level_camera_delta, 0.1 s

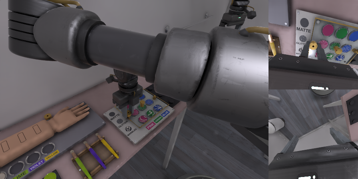R 472 292 784, 0 100 0, -89 0 -45, 110. L -14 480 442, 0 100 0, 74 0 67, 25. Base. Camera 521, 1 63 78, 100 -2 0

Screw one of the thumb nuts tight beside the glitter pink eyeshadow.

R500500500 L501500500500564500492 B500500500
